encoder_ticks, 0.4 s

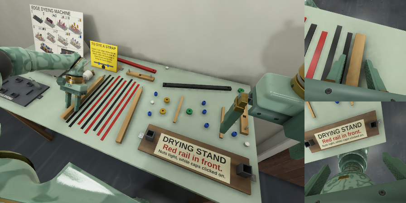R joints 121 34 -87 128 -101 111 -122, 332 -105 1092, 0 0 -100, 0 -100 0, 110. L joints 90 63 -119 64 -114 115 142, 350 540 818, -61 -3 -79, -5 100 0, 40. Torso joints 298. Base. Head 24 50. Camera 152 32 1328, 58 26 -77, 41 -91 0
3428,2439,1063,3504,895,3312,663,110,3076,2763,695,2773,755,3353,3667,40,298,0,0,2048,2325,2620

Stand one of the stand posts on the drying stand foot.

3428,2439,1063,3504,895,3312,663,110,3078,2765,695,2777,754,3354,3669,1,298,0,0,2048,2325,2620
